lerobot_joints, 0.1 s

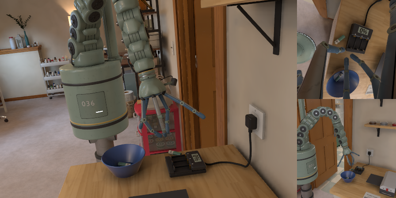R joints -36 15 -1 30 48 0 27, 426 287 101, 25 17 -95, 78 -62 9, 21, tips 0 -17 192, 138 -45 166, 10 14 191, -10 14 192, -137 -45 166. Torso joints 325. Camera 1218 211 488, -95 4 -31, 8 99 -11
{"j1.pos": -36.0, "j2.pos": 14.5, "j3.pos": -0.8, "j4.pos": 29.7, "j5.pos": 47.7, "j6.pos": 0.1, "j7.pos": 27.3, "grip.pos": 12, "thumb_x.pos": 0.0, "thumb_y.pos": -16.8, "thumb_z.pos": 191.6, "index_x.pos": 137.7, "index_y.pos": -44.7, "index_z.pos": 165.8, "middle_x.pos": 9.9, "middle_y.pos": 13.7, "middle_z.pos": 191.3, "ring_x.pos": -10.0, "ring_y.pos": 13.7, "ring_z.pos": 191.6, "little_x.pos": -137.5, "little_y.pos": -44.7, "little_z.pos": 166.5, "t1.pos": 325.1}

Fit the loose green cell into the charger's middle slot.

{"j1.pos": -30.1, "j2.pos": 15.4, "j3.pos": -11.4, "j4.pos": 27.0, "j5.pos": 51.5, "j6.pos": 5.6, "j7.pos": 37.8, "grip.pos": 12, "thumb_x.pos": 0.0, "thumb_y.pos": -16.5, "thumb_z.pos": 191.4, "index_x.pos": 137.3, "index_y.pos": -44.4, "index_z.pos": 166.4, "middle_x.pos": 9.7, "middle_y.pos": 13.9, "middle_z.pos": 191.3, "ring_x.pos": -9.4, "ring_y.pos": 13.4, "ring_z.pos": 191.7, "little_x.pos": -137.8, "little_y.pos": -44.7, "little_z.pos": 165.7, "t1.pos": 324.7}
